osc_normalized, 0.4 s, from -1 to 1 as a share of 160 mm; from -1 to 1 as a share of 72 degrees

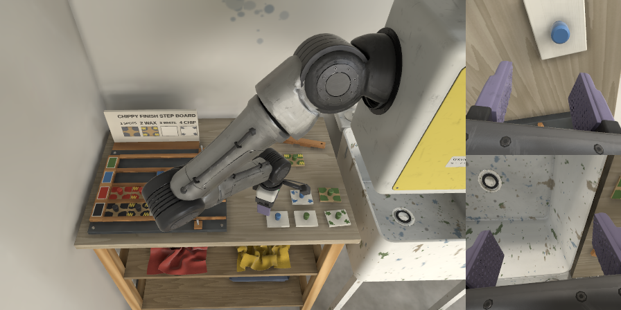R 221 -185 1028, -2 13 -99, -24 96 13, 94. L 179 270 883, 0 0 -100, -91 42 0, 60. Base. Camera -408 394 1743, 67 -2 -74, -2 -100 0

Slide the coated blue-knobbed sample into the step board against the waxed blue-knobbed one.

[0.000, 0.000, 0.000, 0.000, 0.000, 0.000, -1.00, -0.149, -0.211, -0.006, 0.000, 0.000, 0.000, -0.28, 0.000, 0.000, 0.000]
